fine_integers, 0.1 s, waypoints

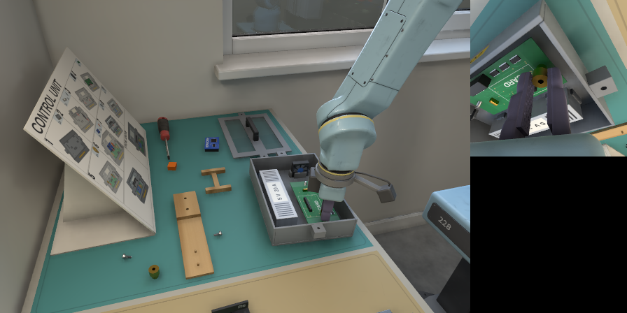R 447 -92 46, 0 0 -100, 47 88 0, 15. Base. Camera 739 308 495, -21 -80 -57, -97 25 1
44677,-9237,4599,-7591,-30442,0,1537,0,0,0

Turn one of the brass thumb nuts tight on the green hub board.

45177,-9784,4393,-20713,-23569,-30,0,-1,-48,1
